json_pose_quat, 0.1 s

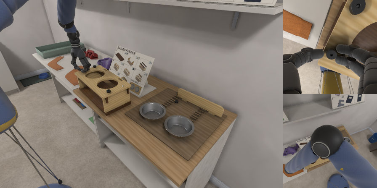R 699 204 156, 0 0 -100, 13 -99 0, 26, tips 0 -25 159, 15 24 160, -15 24 160. Base. Camera 55 -794 685, 68 48 -56, 57 -82 0
{"arm": {"position": [0.699, 0.204, 0.156], "rotation": [0.001, 0.998, 0.067, 0.001], "gripper": 0.026, "thumb": [0.000, -0.025, 0.159], "index": [0.015, 0.024, 0.160], "middle": [-0.015, 0.024, 0.160]}, "base": [0.000, 0.000, 0.000]}

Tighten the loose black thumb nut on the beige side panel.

{"arm": {"position": [0.698, 0.204, 0.156], "rotation": [0.000, 0.952, 0.307, 0.001], "thumb": [0.000, -0.025, 0.158], "middle": [-0.015, 0.024, 0.159]}}
